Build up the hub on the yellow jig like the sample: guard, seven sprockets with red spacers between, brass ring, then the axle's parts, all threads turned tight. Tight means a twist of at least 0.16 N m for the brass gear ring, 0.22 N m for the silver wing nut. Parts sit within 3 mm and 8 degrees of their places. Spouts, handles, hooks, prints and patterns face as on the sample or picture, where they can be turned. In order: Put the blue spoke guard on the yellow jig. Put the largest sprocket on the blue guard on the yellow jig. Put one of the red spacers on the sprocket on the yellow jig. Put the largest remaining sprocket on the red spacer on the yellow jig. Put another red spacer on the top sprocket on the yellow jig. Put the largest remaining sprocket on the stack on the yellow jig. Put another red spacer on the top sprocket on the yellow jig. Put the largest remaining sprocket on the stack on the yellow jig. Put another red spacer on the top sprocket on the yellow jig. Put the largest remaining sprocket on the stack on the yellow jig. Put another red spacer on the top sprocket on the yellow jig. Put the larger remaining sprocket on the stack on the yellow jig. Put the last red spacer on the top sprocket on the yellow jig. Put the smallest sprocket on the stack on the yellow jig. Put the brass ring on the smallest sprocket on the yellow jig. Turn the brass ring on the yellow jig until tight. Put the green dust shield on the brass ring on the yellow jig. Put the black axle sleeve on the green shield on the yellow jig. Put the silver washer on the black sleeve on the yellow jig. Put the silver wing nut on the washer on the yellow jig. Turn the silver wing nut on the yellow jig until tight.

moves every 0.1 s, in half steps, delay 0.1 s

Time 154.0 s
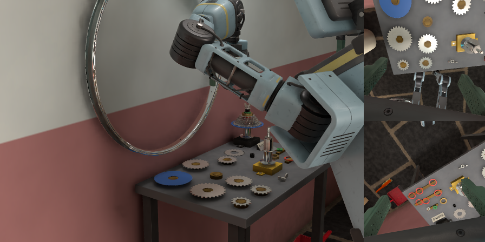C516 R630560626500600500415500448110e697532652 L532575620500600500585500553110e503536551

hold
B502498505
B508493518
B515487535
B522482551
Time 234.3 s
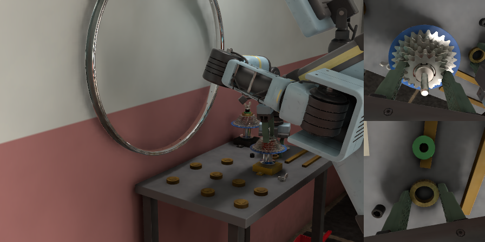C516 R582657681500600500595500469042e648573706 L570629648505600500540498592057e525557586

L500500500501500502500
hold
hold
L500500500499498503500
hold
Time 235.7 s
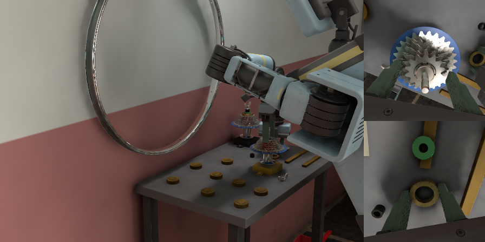C516 R582657681500600500595500469042e648573706 L570627648500600500540500592070e527553586

R500460496 L497418492498504501500e501456483
R497436488 L485414472498516501500e487448465
R493416478 L472426449500530500500
R490402469 L460450426500542500500
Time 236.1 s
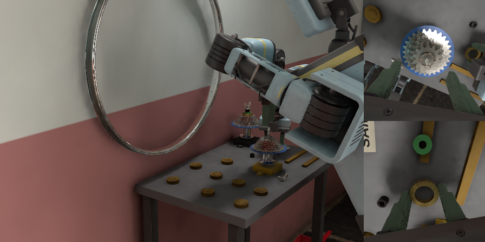C516 R581649680500600500595500469042e650570706 L568612645499600500544500590070e526545582

R485398462499500498500e486448492 L451478412498550501500
R484398456 L448494407497554499500
R482402450 L449500405499556498500
R479416437 L449502405500554500500e447514408
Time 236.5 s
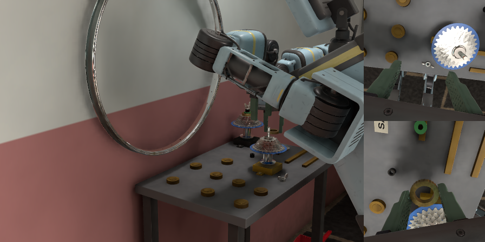C516 R578627672500600500595500469042e647559704 L558605628499600500573500569070e513543566

R473432424 L448502407498554501500e454512406
R470464412 L449506409498556501500e459518403
R470498412 L450514411497560499500e464528402
R481534441 L459534424497562499500e471536417
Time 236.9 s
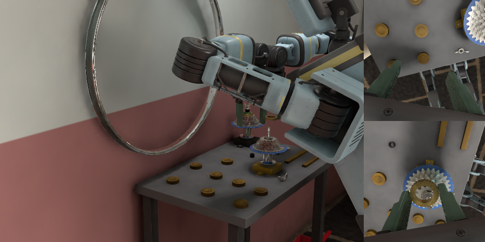C516 R572613654500600500595500469042e631550699 L546606605499600501596501528070e501548540

R491554475 L469552444500560500500
R498554497 L486552471500544500500
R500544500e491518501 L495542489498528501500
R500524500 L499522498498514501500
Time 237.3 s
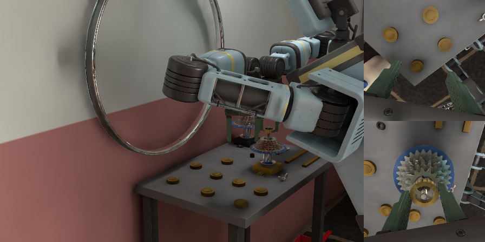C516 R570623648500600500595500469042e627555698 L540616595500600501600501491070e497556531

hold
hold
hold
R500502500
R498504501
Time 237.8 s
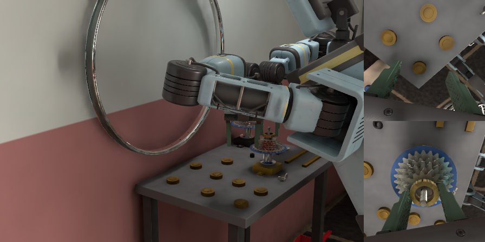C516 R570625648500600500595500469042e627555698 L540618595499600501599501487070e497556531

R498506501
R500508500500506500500
R500506500500534500500
R500502500500568500500
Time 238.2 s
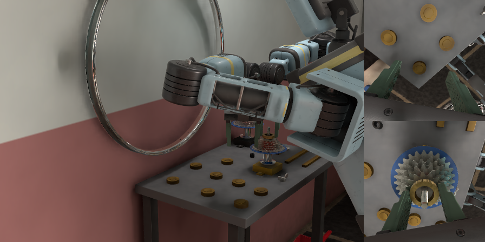C516 R570627648500600500594500467042e626556698 L540617595499600501599501487070e497556531

R500500500500594500500e502488499
R500500500498610501500
R500500500499614498500e501486497
R500502500499618498500
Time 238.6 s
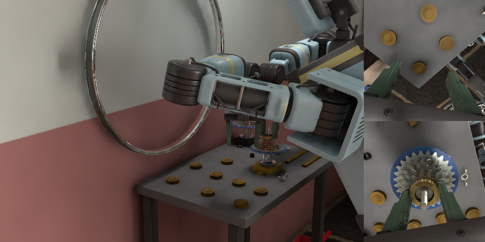C516 R570627649500600500547500412042e626553698 L540617595499600501599501487070e497556531

R500502500499618498500e502488499
R500502500497614499500
R500502500497602499500
R500502500497586499500e501490497
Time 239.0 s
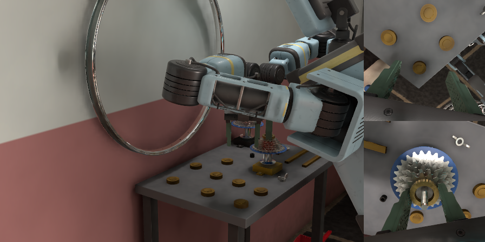C516 R570627649500600501474501403042e626552697 L540617595499600501599501487070e497556531

R500500500497550499500
R500500500498518501500
hold
hold
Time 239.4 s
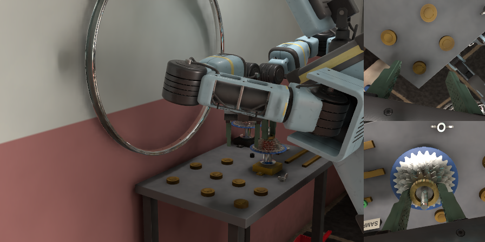C516 R570627649501600500438500422042e626550696 L540618595499600501599501487070e497556531

R500502500500500500515 L500500500
hold
R500500500
hold
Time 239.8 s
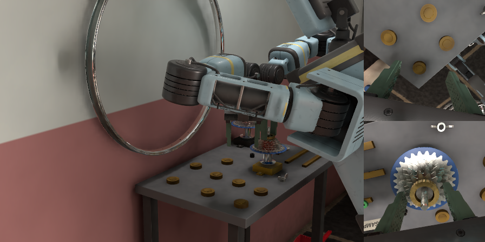C516 R570627649501600500438501422057e625550696 L540618595499600501599501487070e497556531

R500498500
R500488500
R501482502499500503500
R508488509
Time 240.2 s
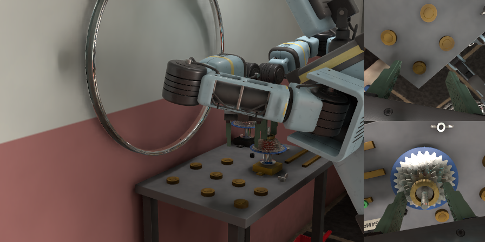C516 R570625649500600500438500422057e627549697 L540618595499600501599501487070e497556531

R511500521498496501500
R492510536500480500500
R471514544500462500500
R477510546500452500500
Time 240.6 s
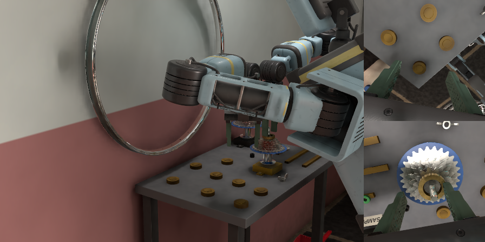C516 R570625654499600499446499416057e630552699 L540617595499600501599501487070e497556531

R495510548503450501500
R519508538503452501500e530504510
R536510522503452501500
R539508499504452500500
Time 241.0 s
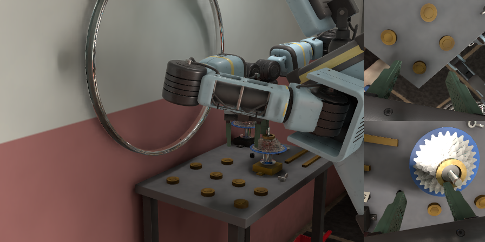C516 R570626661499600498480498402058e636554701 L540618595499600501599501487070e497556531

R535508480503452498500
R518508465503450498500
R495510456502450499500
R466510453502450499500e438496480
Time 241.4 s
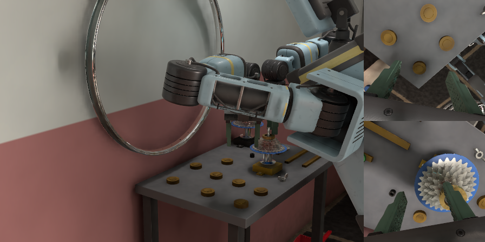C516 R575626658499600499511499401057e637554701 L540617595499600501599501487070e497556531

R444510460502450499500e426496473
R432510479503450501500
R432510498501452502500
R448510519502452503500
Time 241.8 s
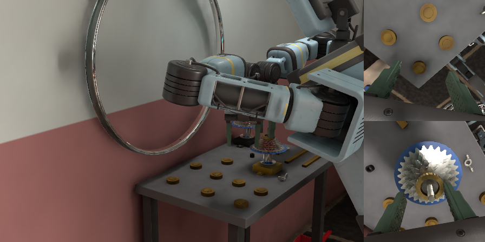C516 R566626650501600499546498411058e624554697 L540618595499600501599501487070e497557531

R467508533502450503500
R491510539502452503500
R510508539502452503500e527502513
R529510527502450503500
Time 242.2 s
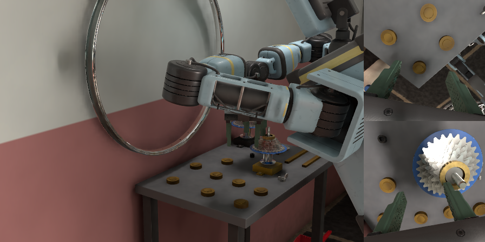C516 R559626656501600498578498437058e624557697 L540617595499600501599501487070e497556531

R537508510502450503500
R537510484503450501500
R529510460503450501500
R515510438501452502500
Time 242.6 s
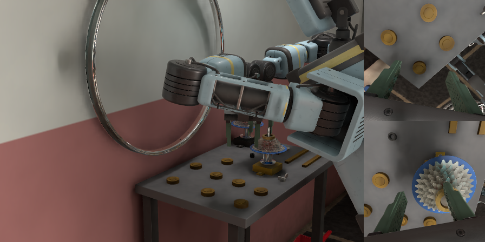C516 R566626656501600499595499469057e627557699 L540618595499600501599501487070e497556531

R497510428501452502500e458494482
R477510434499450503500
R462510448498450501500
R456510476498452501500
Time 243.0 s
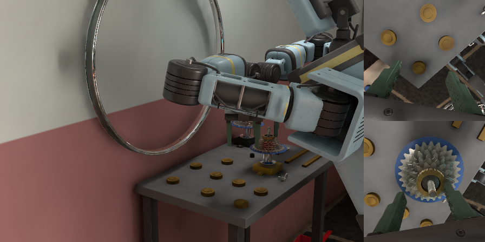C516 R566626644501600500600499501058e620556696 L540617595499600501599501487070e497556531

R457510499498452504500
R468508520498450504500
R479508534498450504500e514510510
R500510538498452504500e528508518
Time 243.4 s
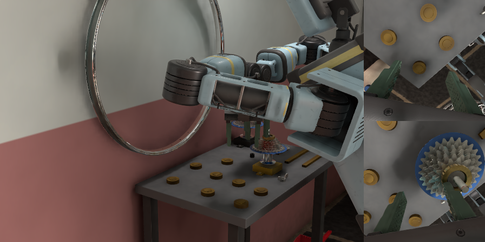C516 R558626643502600500593498536058e614558693 L540617595499600501599501487070e497556531

R520510532500450504500e538506523
R541510516500450504500e539502520
R556510495499450503500e539506520
R562510470498450501500e524506511
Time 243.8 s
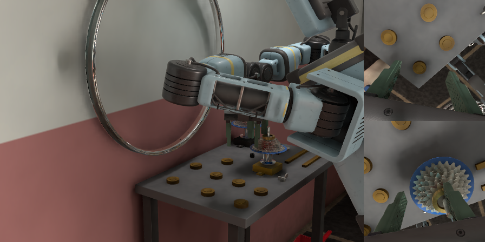C516 R563626649500600501571499570057e622558697 L540618595499600501599501487070e497556531

R558510454499450498500
R538510448499452498500
R519510448497452499500
R497510457497452499500
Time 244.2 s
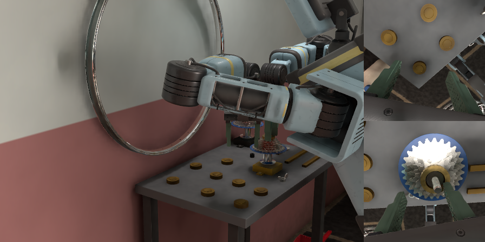C516 R571626641500600501545499589057e622558697 L540618595499600501599501487070e497557531

R476510470497452499500
R463510490497450499500e474510488
R463510509497450499500e491506496
R476508529496450500500
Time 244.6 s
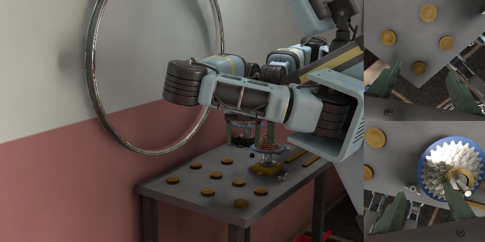C516 R567626636501600502506498600057e615559693 L540617595499600501599501487070e497556531

R499510543498452501500
R525510551498452501500
R543508546500454500500
R532502536499472498500
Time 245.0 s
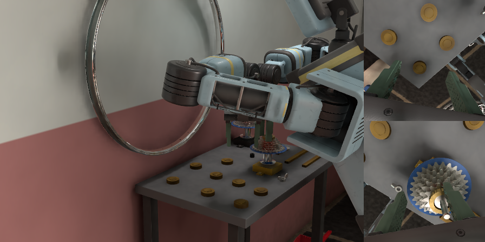C516 R568626644499600501470499595057e624561698 L540618595499600501599501487070e497556531

R508496528
R495500515
R498508504500500500472
R502510499
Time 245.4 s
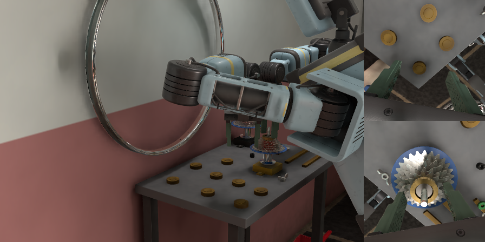C516 R570626649500600500462500593057e627562700 L540618595499600501599501487070e497556531

R502506499
hold
hold
hold
R500504500500534500500e499494498
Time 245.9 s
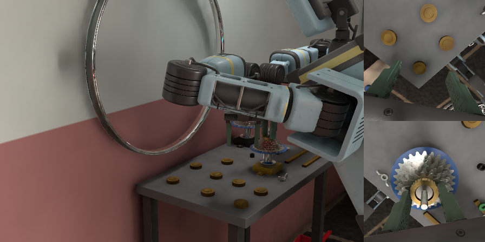C516 R570627649500600500462500593041e627562700 L540617595499600501599501487070e497556531

R500504500499572498500
R500504500499598498500e499492498
R500504500499612498500
R500502500500618500500e498490497
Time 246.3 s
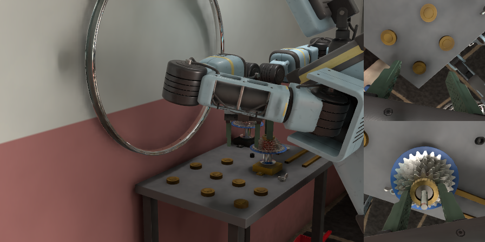C516 R570627649500600500515500599041e627561699 L540618595499600501599501487070e497556531

R500500500500482500500
hold
hold
hold
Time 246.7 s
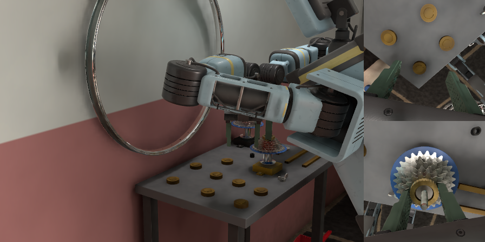C516 R570627649500600500518500598042e626561699 L540618595499600501599501487070e497556531

hold
R500500500500518500500
R500500500500536500500
R500500500500544500500
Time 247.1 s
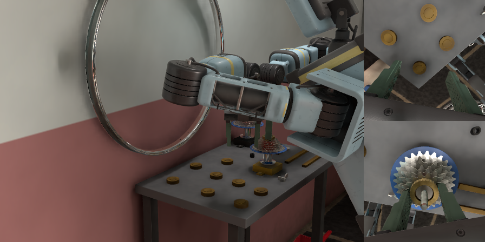C516 R570627649500600500529500596042e626561699 L540617595499600501599501487070e497556531

R500500500500544500500e503490501
R500500500500528500500
hold
hold
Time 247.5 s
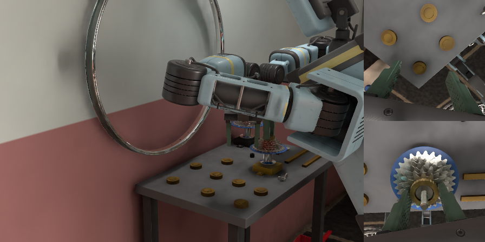C516 R570627648500600500547499588042e626560699 L540618595499600501599501487070e497556531

hold
R500500500500502500512
hold
hold
hold
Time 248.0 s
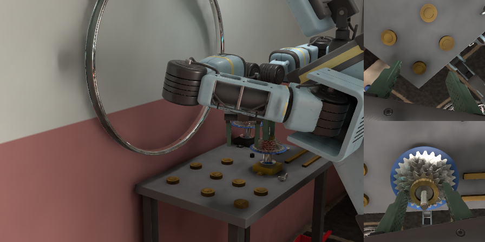C516 R570627648500600500548500588054e626560699 L540618595499600501599501487070e497556531

R500490500
R500474500
R500450504
R503426508500502500500
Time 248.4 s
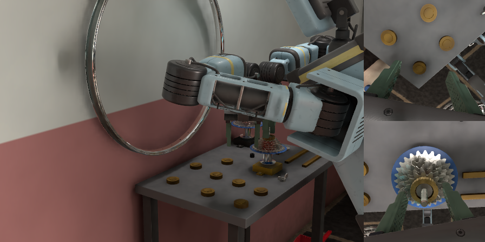C516 R570625648500600500548500588054e627559699 L540618595499600501599501487070e497556531

R509418522500508500500
R521426548500518500500e553470509
R529448572499526498500e571478514
R537472588499532498500
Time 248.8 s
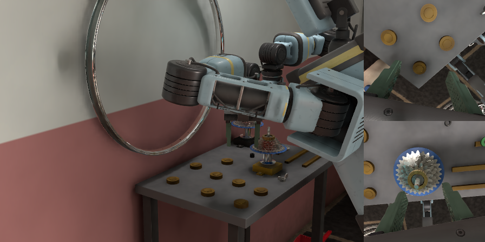C516 R573607656500600500556500583054e638551701 L540618595499600501599501487070e497556531

R539490596500534500484
R539500599500534500500
R539504596500536500500
R539508596502536499500e567518505
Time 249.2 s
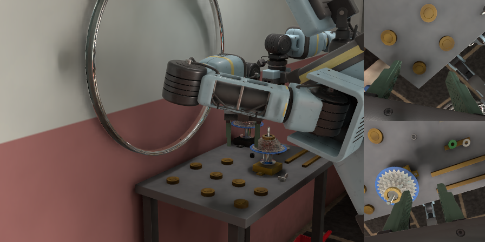C516 R582605676500600499575501566038e655555704 L540618595499600501599501487070e497556531

R537526588502540499500e560516502
R529554572500544500500
R519580549500544500500
R509596525500540500500
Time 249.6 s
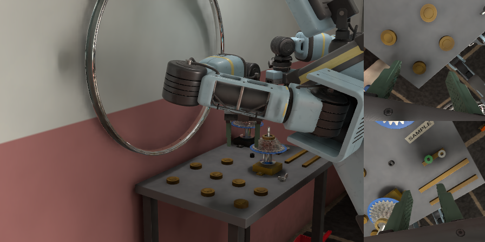C516 R589613693500600499592500540038e666561705 L540617595499600501599501487070e497556531

R503604508500536500500
R500604500501534502500e493530504
R499600498501534502500e492528503
R499594498500532500500e488530503
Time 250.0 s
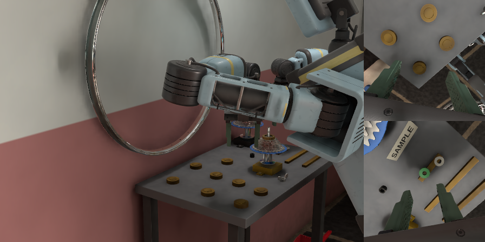C516 R590633695500600499599500517038e665567705 L540618595499600501599501487070e497556531

R500580500500526500500e485526502
R500556500500518500500
R500532500500510500500
hold
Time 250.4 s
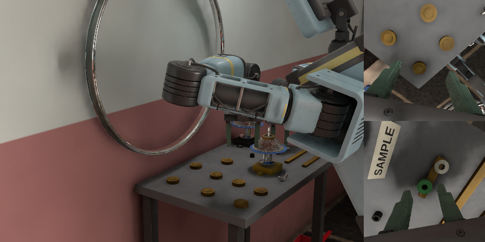C516 R590651695500600499600500496038e662573706 L540618595499600501599501487070e497557531

R500502500
hold
hold
R500510500
R501520497
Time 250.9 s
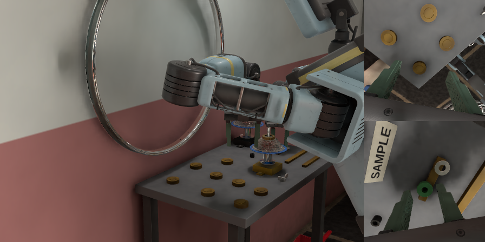C516 R590652695500600499600500495038e662573706 L540618595499600501599501487070e497557531

R501518497
R500508500
hold
hold
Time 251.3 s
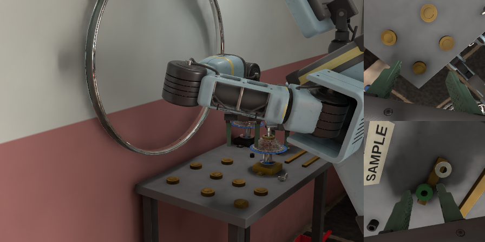C516 R590655695500600499600500495038e662574706 L540618595499600501599501487070e497557531

R500500500501500502474
hold
hold
hold
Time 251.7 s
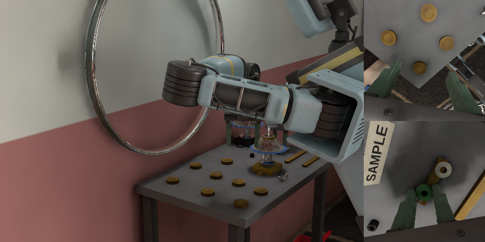C516 R590655695499600500600501496025e662574706 L540618595499600501599501487070e497557531

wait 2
R500498500
R498484497
R496468490
R489452471
R482442452
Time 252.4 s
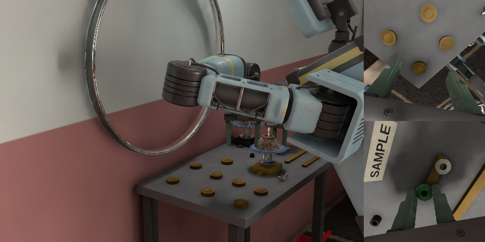C516 R589651694499600500600501495025e662573706 L540618595499600501599501487070e497557531

R474434441
R473432434e458466498
R472432433e453462497
R473432432499500498500e451462493
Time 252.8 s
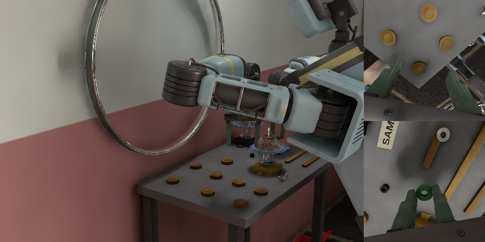C516 R584636681499600500600501495025e654565706 L540617595499600501599501487070e497556531

R473434432 L500502500
R472432433
R469434429
R470442427e441460481
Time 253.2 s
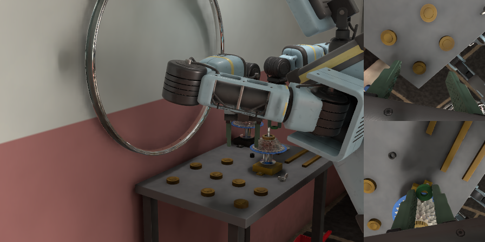C516 R577621666500600500600500495025e642558703 L540618595499600501599501487070e497556531

R469460425e436464477
R469480429
R478502450
R490516473
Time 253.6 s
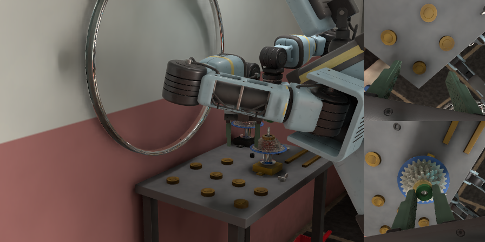C516 R571614652500600500600500495025e632553699 L540618595499600501599501487070e497556531

R496514490
hold
hold
hold
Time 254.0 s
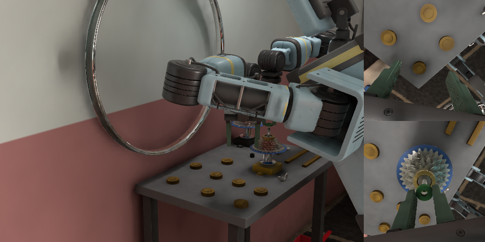C516 R570616648500600500600500495025e628554698 L540618595499600501599501487070e497556531

R500502500
R500506500
R500508500
R500508500
R500510500
